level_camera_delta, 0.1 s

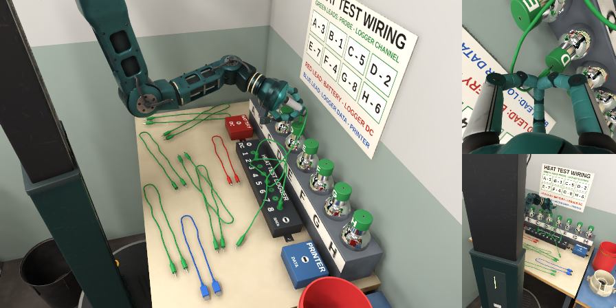R 210 561 833, 78 62 8, -38 37 84, 0, tips 0 -10 138, 4 2 135, -9 5 138. Base. Camera 797, 1 65 76, 100 -1 0

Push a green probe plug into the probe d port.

R500507500500500501520t500523479i477487474m527484469 B500500500
